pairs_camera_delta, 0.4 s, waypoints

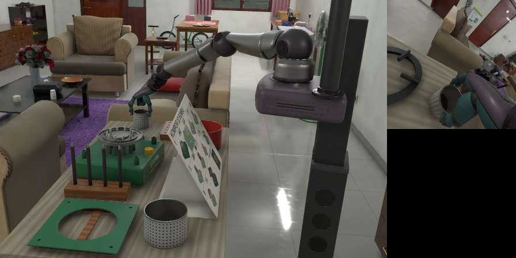R -246 -75 1899, -3 94 35, -95 -13 29, 72, tips 15 5 124, 24 91 126, 6 91 125, -10 40 66, -21 39 59. Base. Camera 666, 3 -94 -35

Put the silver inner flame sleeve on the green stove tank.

position x=+0 y=+1 z=+1 grip=-20 thumb thumb_x=+0 thumb_y=+12 thumb_z=+0 index index_x=+0 index_y=-6 index_z=+0 middle middle_x=+1 middle_y=-6 middle_z=+0 ring ring_x=+0 ring_y=+0 ring_z=-2 little little_x=+0 little_y=+0 little_z=-1 | base forward=+0 left=+0 turn_left=+0.0
